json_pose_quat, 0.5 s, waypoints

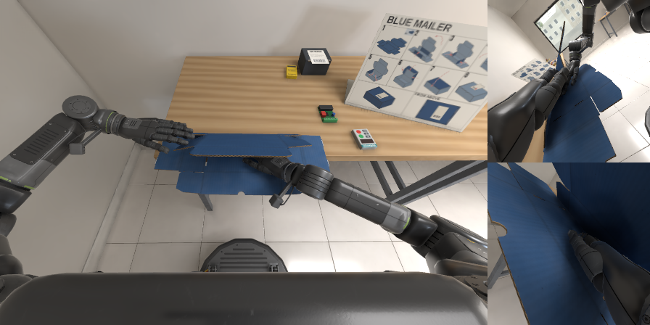R 390 -61 817, 26 19 -95, 74 59 32, 30, tips 56 104 74, 26 143 97, 4 154 101, -18 144 98, -40 123 85. L 402 230 915, -5 -47 -88, 8 88 -47, 30, tips 55 -104 74, 28 -144 95, 4 -154 101, -17 -145 98, -39 -121 88. Base. Head 0 55. Camera 86 1 1355, 53 0 -85, 0 -100 0
{"right": {"position": [0.390, -0.061, 0.817], "rotation": [0.075, 0.429, 0.889, 0.144], "gripper": 0.030, "thumb": [0.056, 0.104, 0.074], "index": [0.026, 0.143, 0.097], "middle": [0.004, 0.154, 0.101], "ring": [-0.018, 0.144, 0.098], "little": [-0.040, 0.123, 0.085]}, "left": {"position": [0.402, 0.230, 0.915], "rotation": [0.012, -0.047, -0.969, 0.244], "gripper": 0.030, "thumb": [0.055, -0.104, 0.074], "index": [0.028, -0.144, 0.095], "middle": [0.004, -0.154, 0.101], "ring": [-0.017, -0.145, 0.098], "little": [-0.039, -0.121, 0.088]}, "base": [0.000, 0.000, 0.000], "head": [-0.002, 0.959]}

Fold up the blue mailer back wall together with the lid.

{"right": {"position": [0.388, -0.064, 0.808], "rotation": [0.062, 0.431, 0.892, 0.125], "gripper": 0.015, "thumb": [0.055, 0.103, 0.075], "index": [0.028, 0.139, 0.102], "middle": [0.004, 0.145, 0.111], "ring": [-0.018, 0.141, 0.102]}, "left": {"position": [0.517, 0.230, 0.952], "rotation": [-0.006, 0.021, -0.961, 0.275], "gripper": 0.029, "thumb": [0.056, -0.104, 0.074], "index": [0.027, -0.143, 0.097], "middle": [0.004, -0.153, 0.102], "little": [-0.040, -0.123, 0.085]}}
